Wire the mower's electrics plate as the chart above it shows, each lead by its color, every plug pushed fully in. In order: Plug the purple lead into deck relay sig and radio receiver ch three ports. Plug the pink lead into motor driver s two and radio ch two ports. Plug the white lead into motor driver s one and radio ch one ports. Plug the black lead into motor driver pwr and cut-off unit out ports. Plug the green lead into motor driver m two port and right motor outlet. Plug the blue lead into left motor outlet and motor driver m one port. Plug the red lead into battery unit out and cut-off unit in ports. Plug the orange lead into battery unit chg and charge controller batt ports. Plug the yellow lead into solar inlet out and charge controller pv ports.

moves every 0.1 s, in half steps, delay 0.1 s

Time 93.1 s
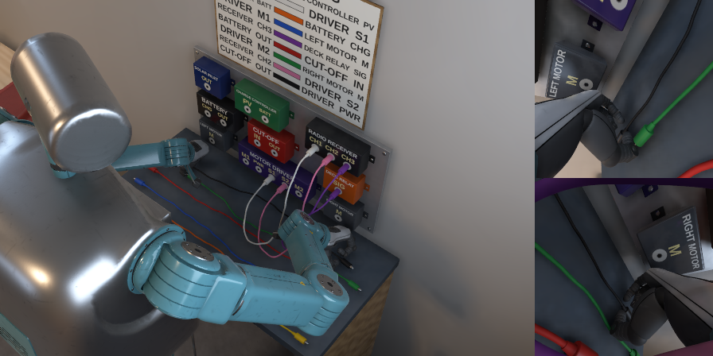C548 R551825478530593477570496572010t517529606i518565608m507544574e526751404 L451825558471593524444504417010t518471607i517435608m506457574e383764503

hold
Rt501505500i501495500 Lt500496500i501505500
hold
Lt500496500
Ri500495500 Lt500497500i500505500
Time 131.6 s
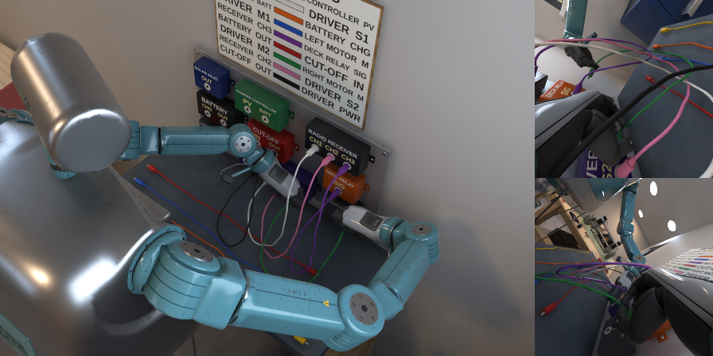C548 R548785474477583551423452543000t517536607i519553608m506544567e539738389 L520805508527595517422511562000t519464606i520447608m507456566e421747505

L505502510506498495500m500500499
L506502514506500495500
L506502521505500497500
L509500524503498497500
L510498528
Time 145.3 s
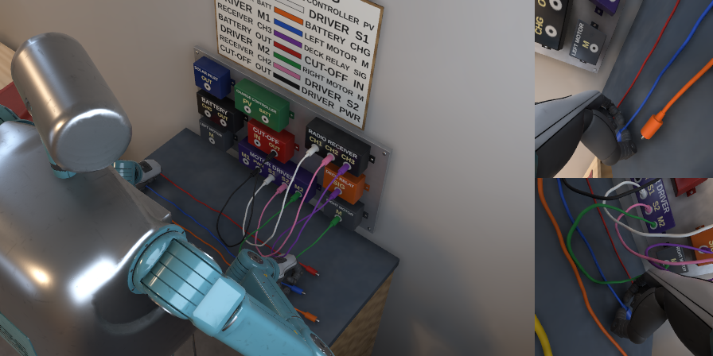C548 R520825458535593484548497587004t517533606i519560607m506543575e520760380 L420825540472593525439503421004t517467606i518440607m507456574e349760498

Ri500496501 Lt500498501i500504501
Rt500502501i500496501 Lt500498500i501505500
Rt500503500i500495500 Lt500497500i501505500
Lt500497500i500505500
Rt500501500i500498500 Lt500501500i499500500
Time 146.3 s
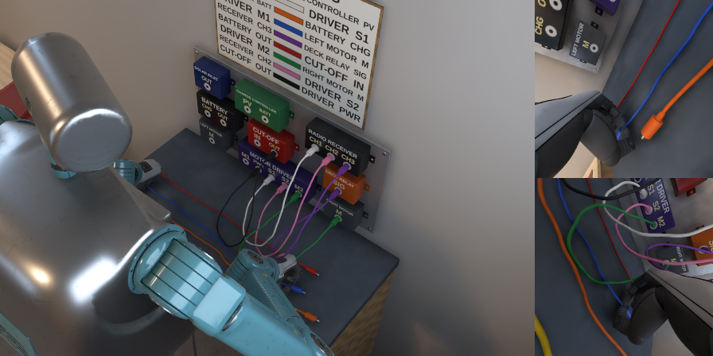C548 R519825458534593484548497587000t518536606i519554607m507543572e520760380 L420825540472593525439503421000t518464606i519446607m507456571e349760498

R502468501t500501500i500498500m500500497 L500468500t500499500i500502500m500500497
R500464500m500500497 L500462500m500500497
R500466500 L500466500
R502476501t500502499e512490502 L499478502t500498499
hold
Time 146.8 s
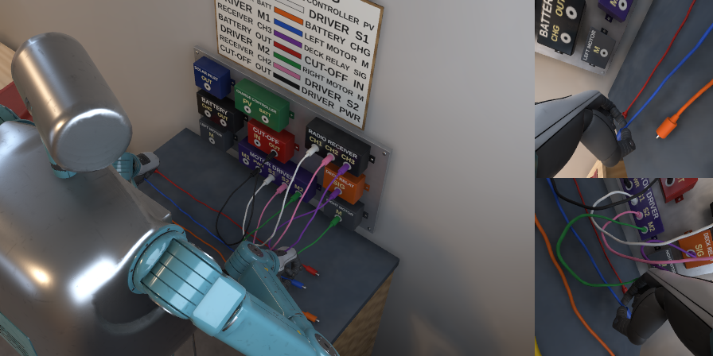C548 R519817458534593484548497588000t518536606i519554608m507544568e522758379 L420817540472593525439503421000t518464606i519446608m507456567e347758500

R500498500 L500498500
hold
hold
hold
R493496496498492499500 L496496492501508498500
R483488488497480501500 L491490482499520497500
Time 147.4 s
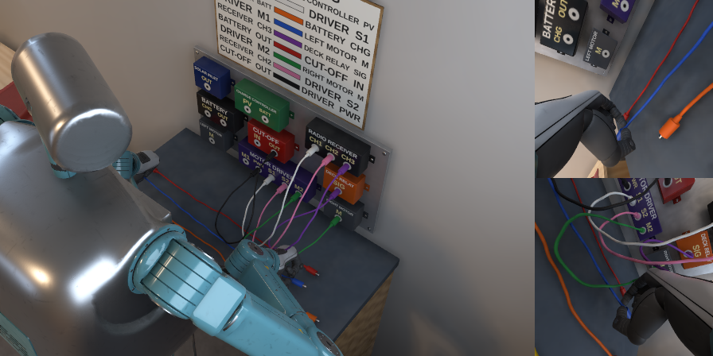C548 R520816458535592484548497587000t518536606i519554608m507544568e523757379 L420816540472593525439503421000t518464606i519446608m507456567e347758500

R469478478496464501500 L484482472499534496500
R459472471492452500500 L479474460499548496500e435430522
R449466476489450501500 L479468454497556495500e437414529
R441462488491454501500 L488464457495556496500
R433460515494466500500 L515458471492552504500
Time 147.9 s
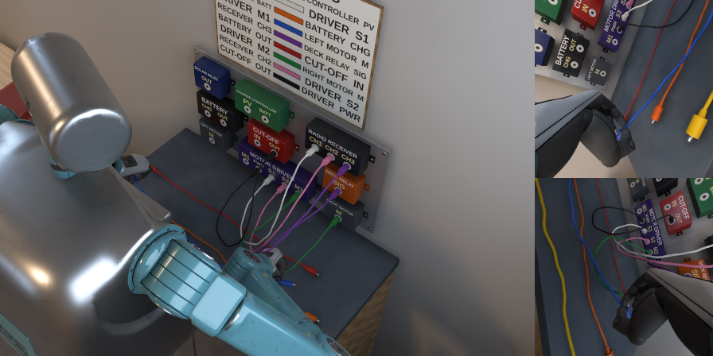C548 R511810452539592491517502599000t517536606i519554608m507544568e528751372 L417811532485593532416505446000t518464606i519446608m507456567e334744504

R427458538492478500500 L543450488490546512500t500497499i500503499
R429452560492484500500e484528591 L569448509487544515500
R436446570494484498500e483518603 L579454522487544515500t500496498i500503498m500500499
R451440577494480498500e486504605 L580466531486544510500i501504498m500500498
R466436582494478500500 L573480535486544506500
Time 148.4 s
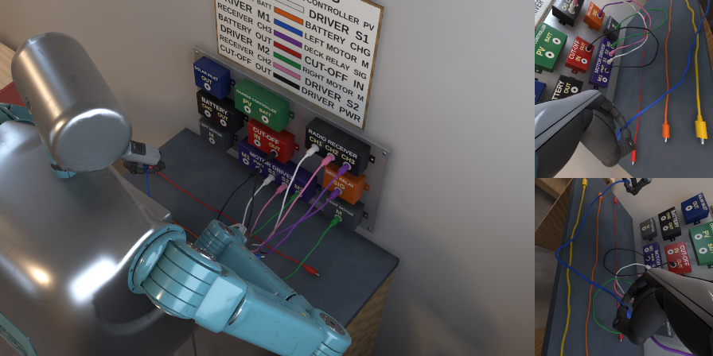C548 R493798463541591495494508599000t517536606i519554608m507543568e525755389 L429799530490595529401494487000t518464606i519447608m507456567e339735515

R485432583493474502500 L563494538488546498500
R501432586493468502500 L556506542490546491500
R511434585495466503500 L548516542492544485500
R518436585495464503500 L543522538494544479500
R521436588494460505500 L534526532498544474500
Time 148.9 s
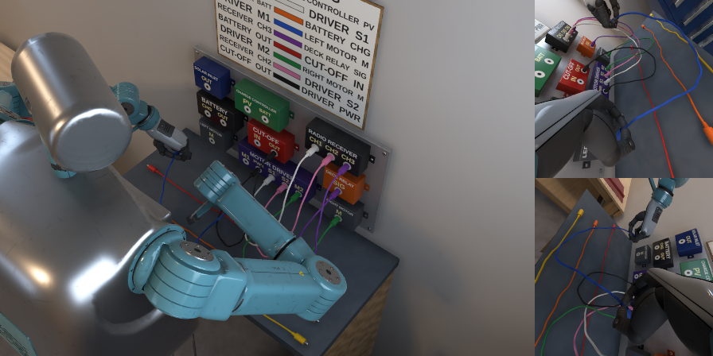C548 R489780486541591500468515594000t517536606i519554608m507544568e526747412 L446798541503598521404497528000t517464606i519447608m507456565e354736523

R522436591496458505500t500503499i500497499 L530528526503540471500
R521438594496456505500m500501499 L526526523503532476500
R518442591497454503500t501504498i501497498 L526520523504524480500
R512452577497460503500i501496498m500501498 L525512522504514489500i500503499
R507466559497470501500m500500498 L521508521t500497499
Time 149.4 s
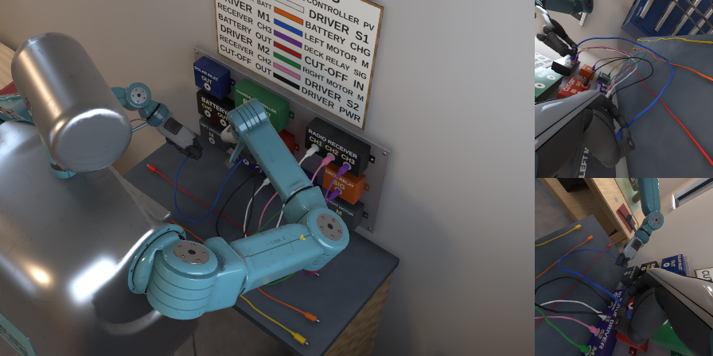C548 R494763511536593511434517573000t517536606i519553608m507544567e526732429 L455804548530594516420516557000t517464606i519447608m507456565e364744522

R504482533499482502500 L516502517i500502499m500500501
R502492513 L511500512m500500502
R501498503500498500500t500503499i500497499
R500500500501500498500t500502499i500498499m500500501 L501500503
hold
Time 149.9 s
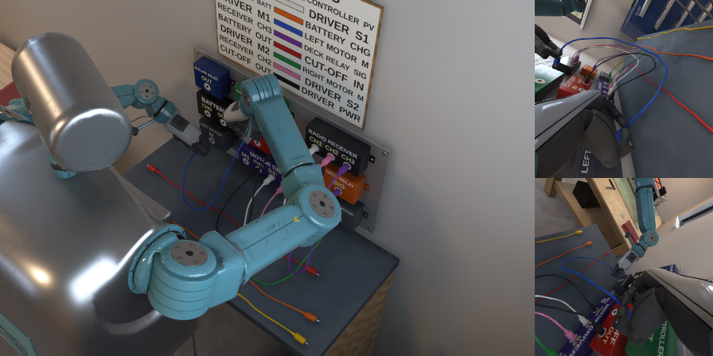C548 R495758520533593514424517562000t518536606i519553608m507544565e523726435 L459805552532593516421517559000t517464606i519447608m507456567e371745522

Rt500503499m500500502
hold
hold
hold
hold
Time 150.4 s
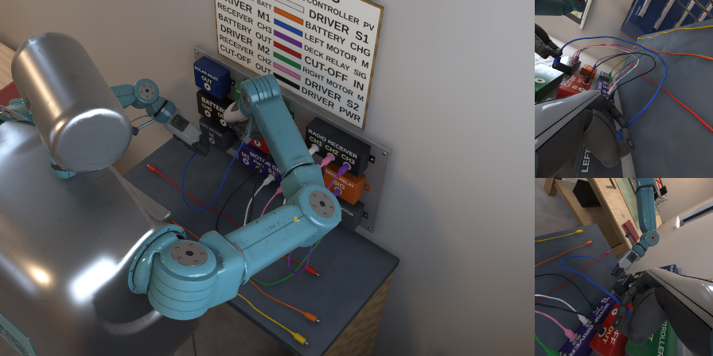C548 R495758519533593515424517563000t517536606i519553608m507544567e523726435 L459805552532593516421517559000t517464606i519447608m507456567e371745522

hold
hold
hold
hold
hold
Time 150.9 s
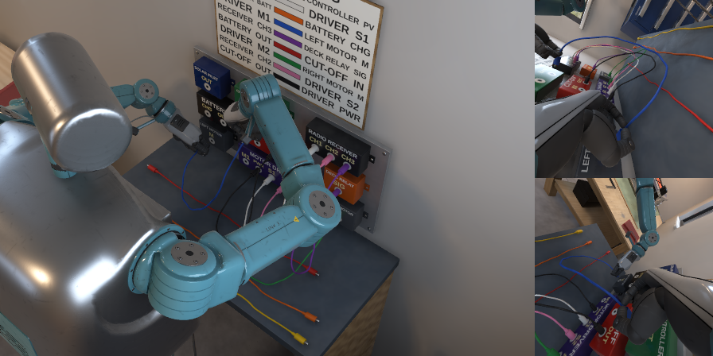C548 R494758519533593515424517563000t517536606i519553608m507544567e523726435 L459805552532593516421517559000t517464606i519447608m507456567e371745522

hold
hold
R494514506504498508500
R483530514510494516500
R472554523519490527500
R463572532527486535500
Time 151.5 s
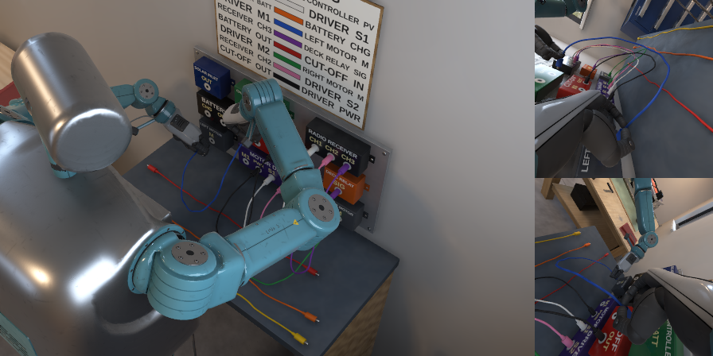C548 R493762521528594518422511561000t517536606i519553608m507544567e522729434 L459805552532593516421517559000t517464606i519447608m507456567e371745522

R457584537531484543500
R455584538531484543500
R463570531525488535500m500500501
R474550523518492524500i501497498
R486528512511496512500m499500500
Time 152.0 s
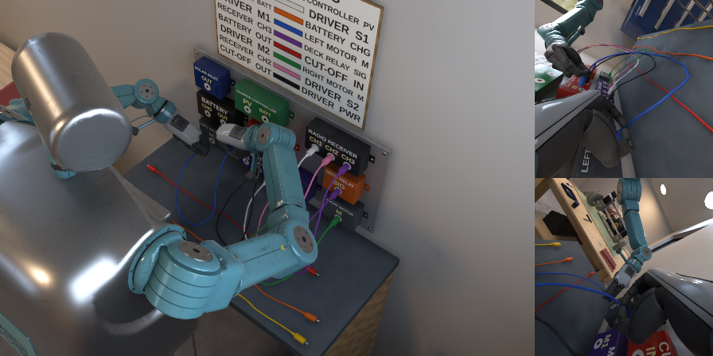C548 R480782531490590542418469549000t517536606i519553608m507544567e512747431 L459805552532593516421517559000t517464606i519447608m507456567e371745522

R494512505505500504500
R498502499502500501500
hold
Rm501500501
hold
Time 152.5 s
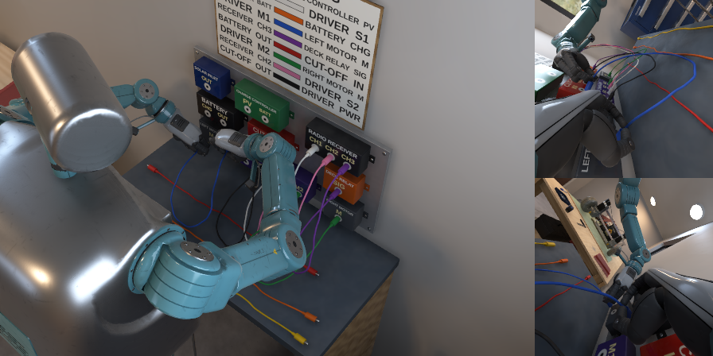C548 R478785532484587546420462545000t517536606i519553608m506544568e508749431 L459805552532593516421517559000t517464606i519447608m507456567e371745522

hold
L504500501
L507500504497498501500
L508498507
L508498509497498501500
L508498509497498501500
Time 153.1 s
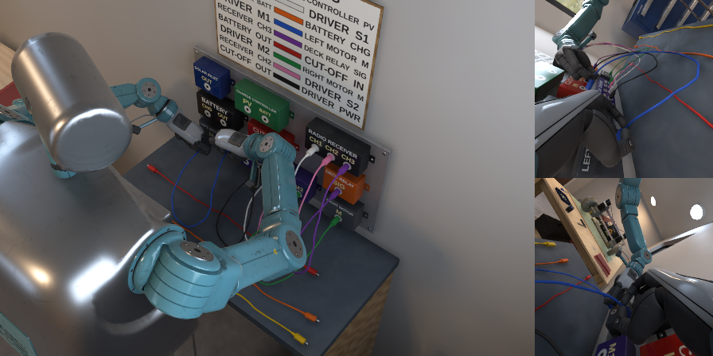C548 R478785532484587546420462545000t517536606i519553608m507544568e508749431 L460805553531594515420517558000t517464606i519447608m507456567e372745523

L508498507
L508500509
L507500511
L507498511
R501500503 L507498511
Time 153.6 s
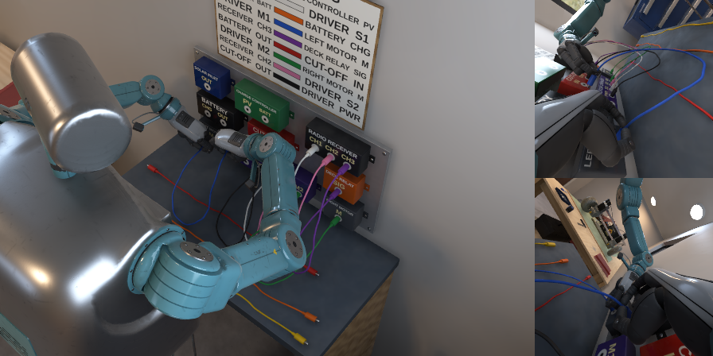C548 R478785532484587546419462545000t517536606i519553608m507544568e508749431 L462805555531594514420518557000t518464606i519447608m507456567e376745523

hold
L504498508i501503498
Lt500496498i501504498
Lm500500499
Lm500500498
L504498508
L505498510503500499500
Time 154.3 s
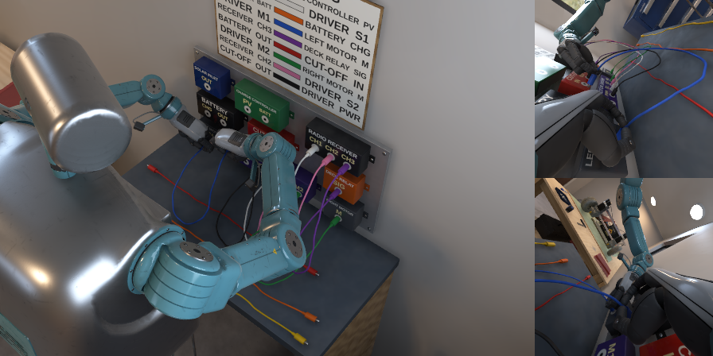C548 R478785532484587546420462545000t517536606i519553608m507544568e508749431 L462805555531594514420517557000t518464606i519447608m507456566e377745523

L509498513
L509498518503498497500
L512498523
L513496527
L515494528
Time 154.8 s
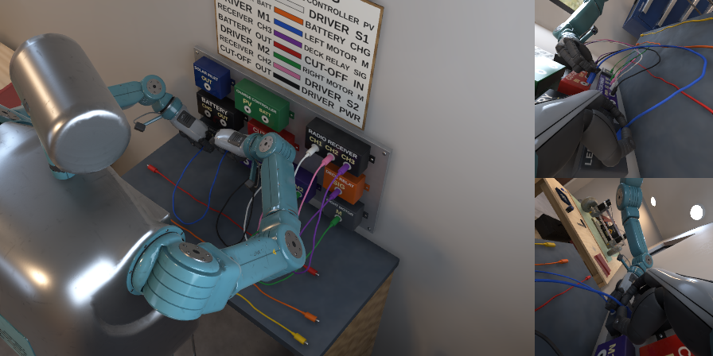C548 R478785532484587546419462545000t517536606i519553608m507544568e508749431 L463805557532594515420518558000t519464606i520447608m507456565e378745523

hold
L509496518
L507496511
L506496508
L505496506
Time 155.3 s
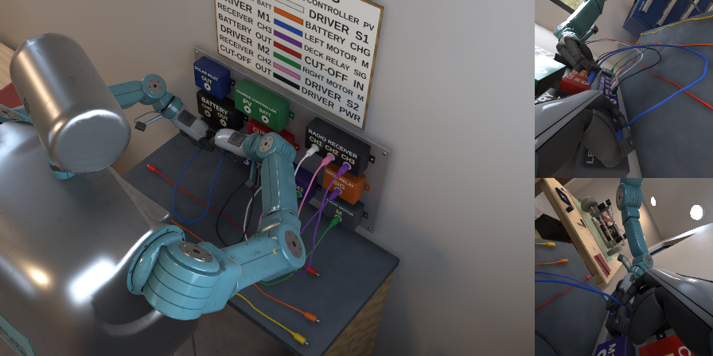C548 R478785532484587546419462545000t517536606i519553608m507544568e508749431 L463805557532594515420518558000t519464606i520447607m507456565e379745523

hold
hold
R496514501495504494500
R487528502491508489500 Lt500498499i500499499m500500502
R480548498485512481500 L505496506t499503501i499493500m499500506
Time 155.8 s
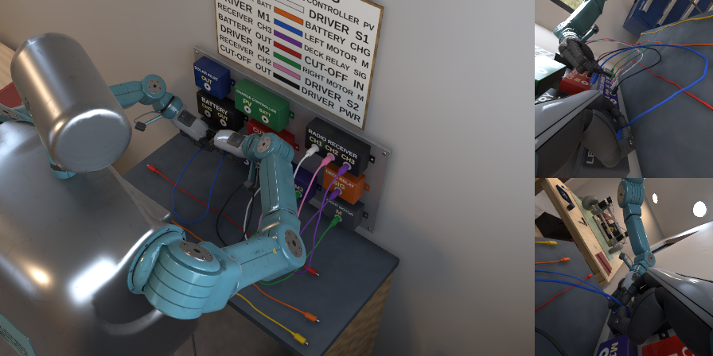C548 R477787532488589544419465548000t517536606i519553608m507544568e508749431 L463805557532594515420518558000t518464606i519447608m507456565e378745523

R480562492479518475500 L503490503t499506501i498489500m499501508
R491566489480522475500 L499480497t499507501i498489501m499500507
R505560489486522479500 L490472493t498506501m500500502
R516546497491516487500 L478468489497502495500t499504500m500500502
R519526506496508492500 L471464491493504489500t500501500
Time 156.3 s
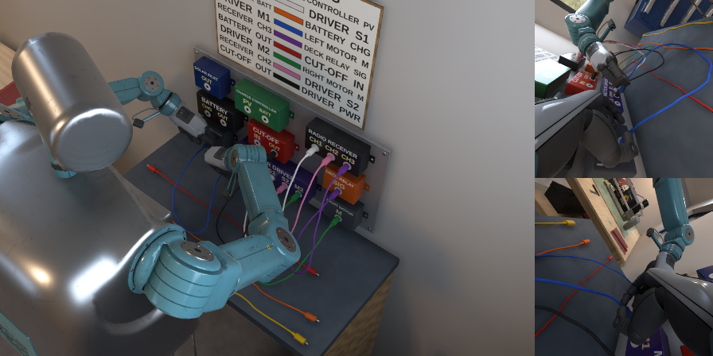C548 R477803530512594530424489564000t517536606i519553608m507544568e505751432 L462801556532593516420518557010t517471607i518435608m506456573e375744524

R519514512499504497500 L465462504485506481500t500499499m500500501
R516506515 L462464515480510475500i500501500
R510502514 L465472518480508475500
R507500511 L474480515486506479500
R505500506e504488508 L487488509493504489500
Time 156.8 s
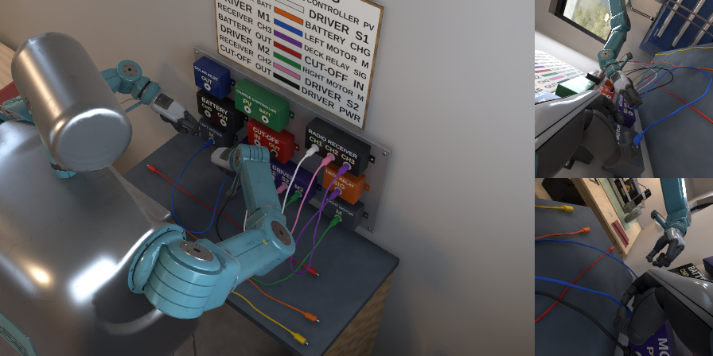C548 R481806533515594529426491567000t517536606i519553608m507544568e503749435 L453792557550587501429540558010t517471606i518435608m506457574e368744523

R503500503e508488507 L497496503497502497500
Re507490504 L499500502
hold
R501500503
hold
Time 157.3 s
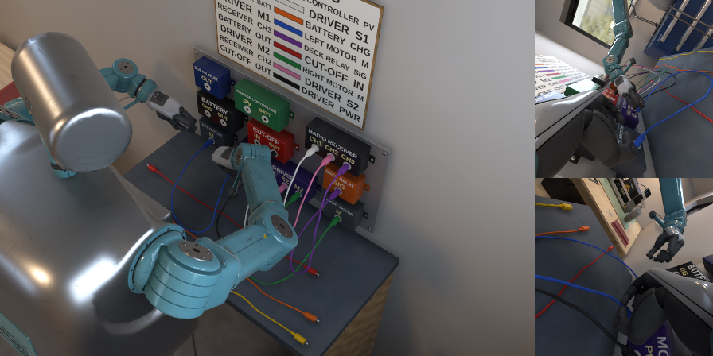C548 R481806534515594529426491567000t517536606i519553608m507544568e504747436 L452791558553585498432544558010t517471606i518435608m506457574e369744523

hold
hold
R502498501e507494504
R503496503497504501500e508488507
R509496505495506503500e503486509
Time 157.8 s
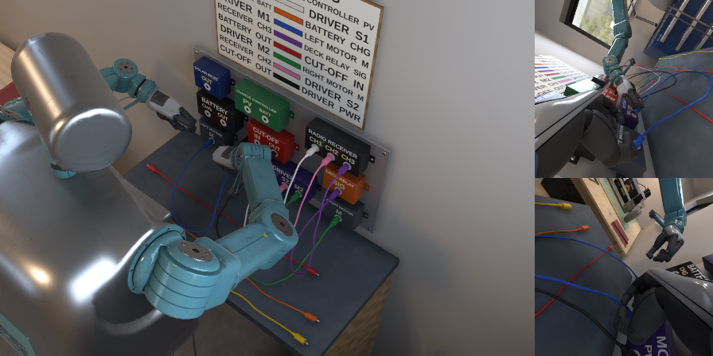C548 R482806534515594529426491567000t517536606i519553608m507544568e504746437 L452791558553585498431544558010t517471606i518435608m506457574e369744523

R510498507494504505500e498486512
R508498509497502503500e498486512 L500500500
R506498508e499488510
R508498507e500488508
R510500507e498488508
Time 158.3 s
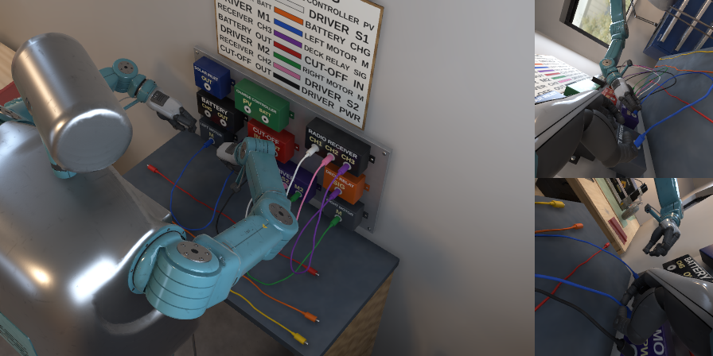C548 R484805536514596526428492569000t517536606i519553608m507544568e504743440 L452791558553585498431544558010t517471606i518435608m506457574e369744523

R508500507e498490508
R508500507e498490506
hold
Rm500500499
Rt500504499
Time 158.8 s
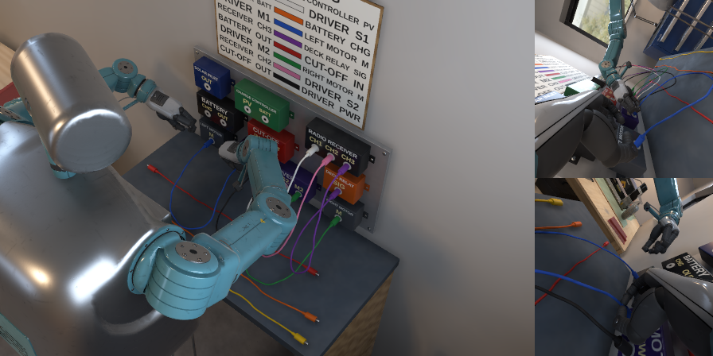C548 R485805537514596526428492569000t518536606i519553608m507544568e504740442 L452791558553585498431544558010t517471606i518435608m506457574e369744523

Rt500504498i500496498m500500498
R505500504501502498500m500500498
R507502504504502495500
R508502507508502494500m500500498
R512502508508502494500e507496498
R518502510506502495500e505490504
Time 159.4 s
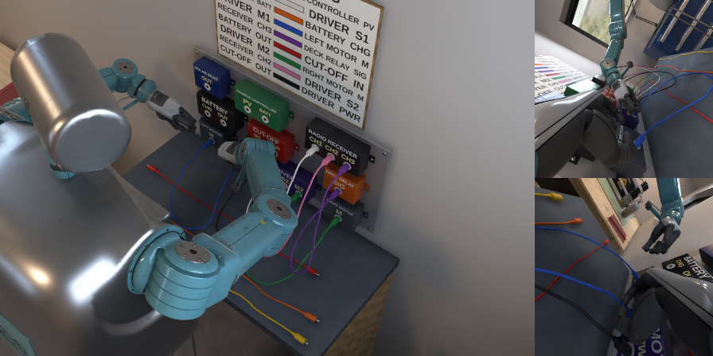C548 R485805537516594529429491570000t518536606i519553608m507544565e504741441 L452790558553585498431544558010t517471606i518435608m506457574e369744523

R522500511503502497500e502488507
R522500511e498490508
R520498510e498490508
Re500492506
R514498509
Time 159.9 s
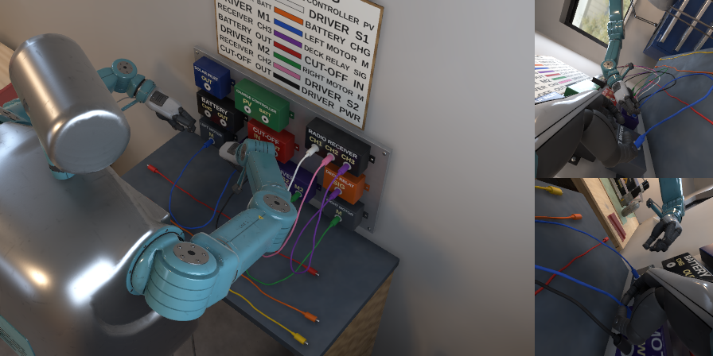C548 R486806538518594530429491569000t518536606i519553607m507544565e504739442 L452790557553585498432544558010t517471606i518435608m506457574e369744523

R509498505
R505498504
R505498504
hold
hold
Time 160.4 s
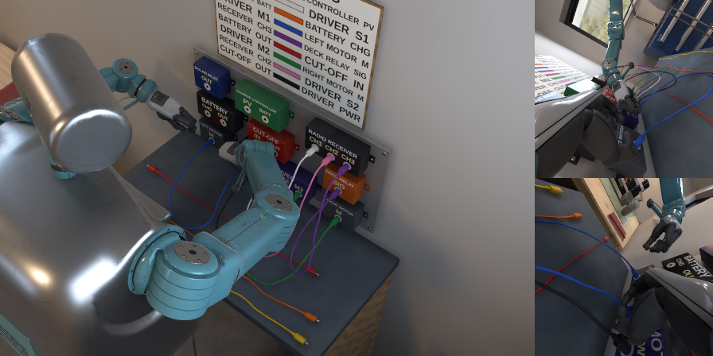C548 R486806538518594530429491570000t518536606i519553607m507544564e505739442 L452790558553585498431544558010t517471606i518435608m506457574e369744523

Rt500504499i500498499m500500501 L498502499503494505500e481492500
R505498504t500499500i500504500m499500504 L494506498505484510500
R503496503t500495500i499510500 L487512496510472516500
R502492501t500493502i499511501m499500508 L483516495512464523500
R497482495t499493502i498511501 L479516493514456523500
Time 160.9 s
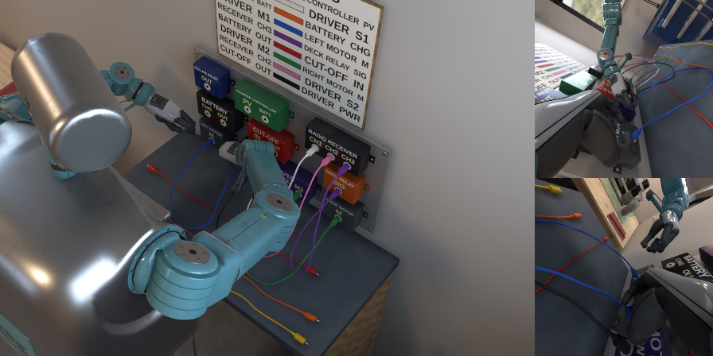C548 R486805538518593530429491570003t518533606i519558607m506544568e505738442 L450793558544589510420534549010t517471606i518435608m506457574e361743522

R491472487500502500500t499496500i499505500m500500505 L477516493514452521500
R489454474502508501500t500499499i500501500 L481510492514458517500
R493438462502518501500t500501499i500499500 L487508494509468511500
R505418451503534503500 L489508495508472509500
R517402445509548505500 L487510496508472509500
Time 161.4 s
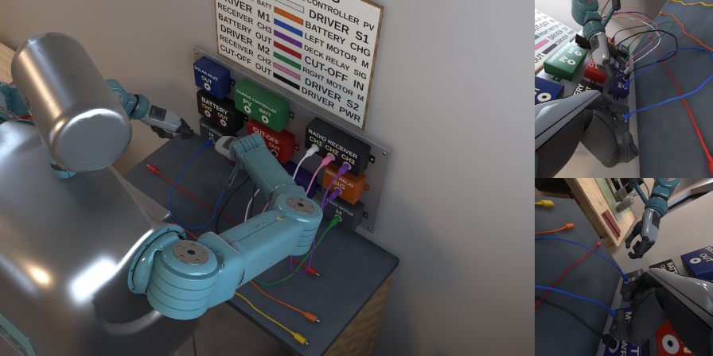C548 R485793532522593530436490576011t518529606i518565608m506544574e516735437 L444796557521592532403515519010t517471606i518435608m506457574e348735522

R530392438511554505500 L487508496506470506500
R539392435510556507500 L487510496506470506500
R549400431510554509500 L486510498506470506500
R554410427508550509500 L485510500506470506500
R562422423508546509500 L486510498505470504500e502526482
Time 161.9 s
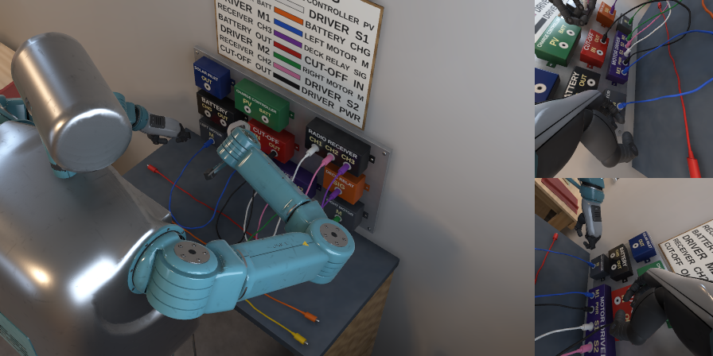C548 R495766514529592527480479596010t517529606i518565608m506544574e529735422 L440799556505591541401509493010t517471606i518435608m506457574e346740517

R569436421506542508500 L487508496505470504500
R578452417503540509500e537480434 L486508498503470503500
R584466417503536509500e536480423 L486510498503470503500
R589482417501534509500e531486413 L486510498502472501500
R591500415500532508500e525486405 L487510496502472501500
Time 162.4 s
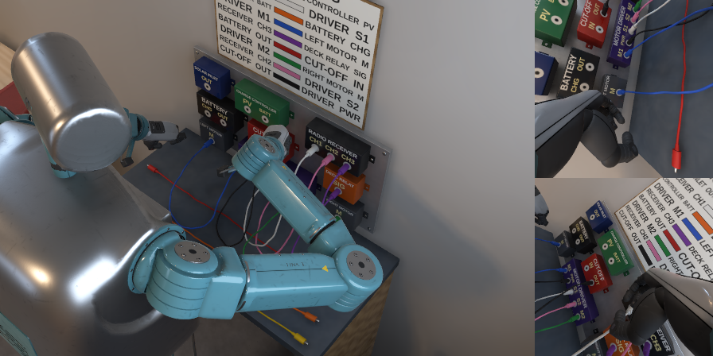C548 R516751493530593521518473595010t517529606i518565608m506544574e539731405 L436801555491590543406507467010t517471606i518435608m506457574e347747512

R592518418498530508500 L487510496500472500500
R592534420496526507500 L487510496499472502500
R586550424494524505500 L487510496497470501500
R581564429491524503500 L487510494496470499500
R570578436487522500500 L487510496496472499500
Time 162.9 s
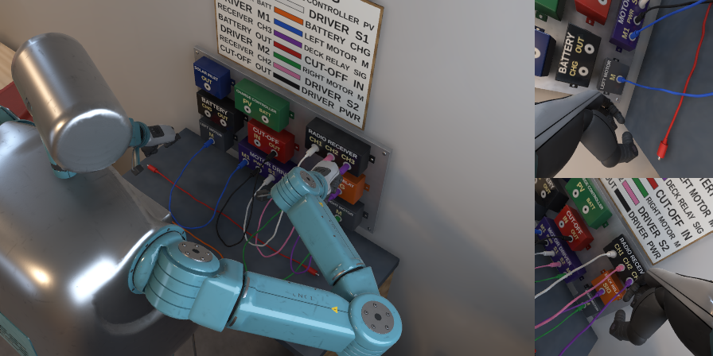C548 R540760471528595511543477587010t517529606i518565608m506544574e543728378 L432804554480590538418506443010t517471606i518435608m506457574e350754507

R556590442485520500500 L486510498496472499500
R535600448482518498500e489514480 L488514498494474498500
R518606455480518498500e489526501 L489516496494478498500
R497610470478516495500e485544522 L490518499496482499500
R480612483478512495500e480556538 L494522498496488499500
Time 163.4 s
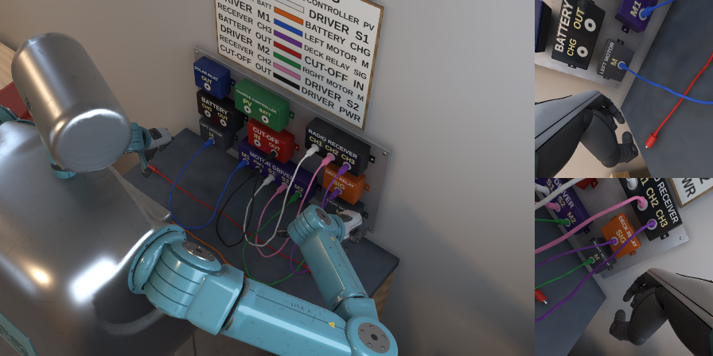C548 R551785456530595491558490581010t517529606i518565608m506544574e540731369 L428807552474592529434505425010t517471606i518435608m506457574e353759503

R477610501482508497500e476558543 L496526499498492499500
R481606515490504497500e472558544 L498528499
R477584528496502499500e472548544 L500522500
R468556534e476538543 L500518500500500500500
R464530535 L500512500
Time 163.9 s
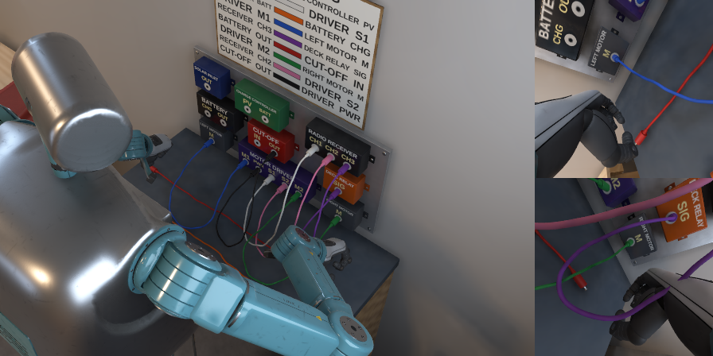C548 R545811459531593479562497578010t517529606i518565608m506544574e534745380 L427813552473593526438504422010t517471606i518435608m506457574e355761501

R466514529 L500508500
R477508520 L500504500
R488508511 L500504500
R495506503
R497504501
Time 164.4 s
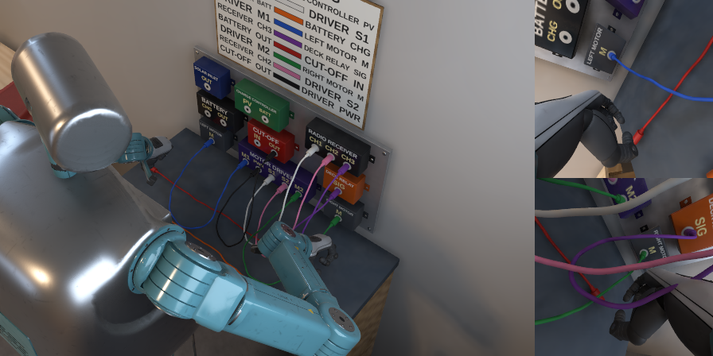C548 R538815464531593479562497578010t517529606i518565608m506544574e530751387 L427815552473593526438504422010t517471606i518435608m506457574e355762500

R500502500
hold
hold
R498510499 L500504500
R497522501501502498500 L500510500
R492532506 L501518498
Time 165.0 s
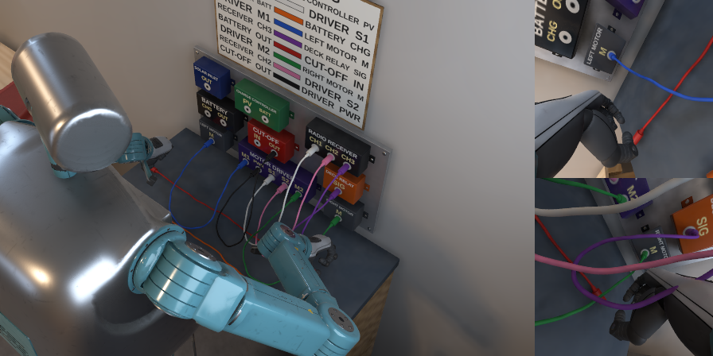C548 R538816464531593479562497578010t517529606i518565608m506544574e529751387 L427816552473593526438504422010t517471606i518435608m506457574e355762500

R488534511500502500500 L501524498500502500500
R480522517 L501526498
R475510521 L500524500
R471506525 L500520500
R471504525 L500518500
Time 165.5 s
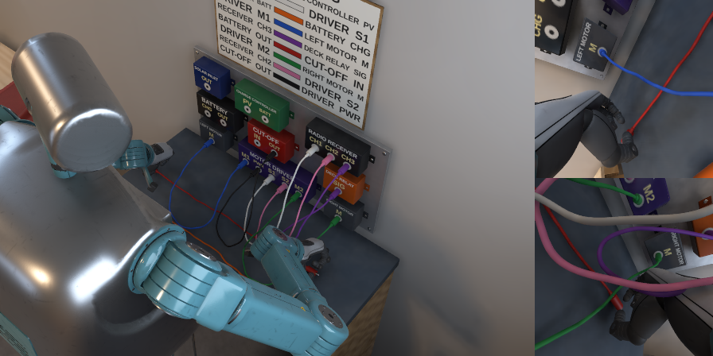C548 R534823467531593478563497578010t517529606i518565608m506544574e525756392 L427821552473593526437504422010t517471606i518435608m506457574e356763499

R475504521 L500514500
R480504517e492504519 L500510500
R489506509e496500513 L500506500
R497508503 L500506500
hold
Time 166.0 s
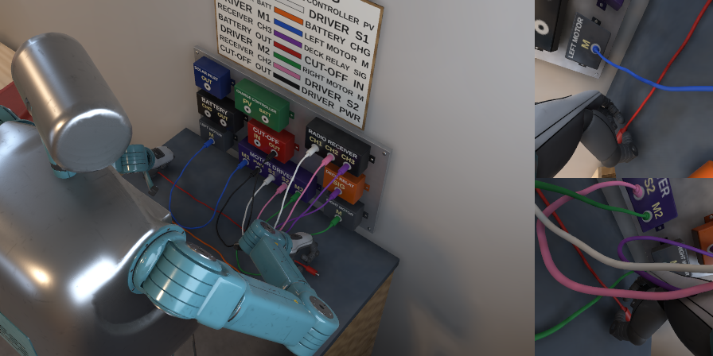C548 R528824472531593478563497578010t517529606i518565608m506544574e522758397 L427825552473593526437504422010t517471606i518436608m506457574e357764498

R500506500
L500504500
hold
R500504500500500500500 Li500499500
Lt501500501
hold
R501500498
R503498499500498500500
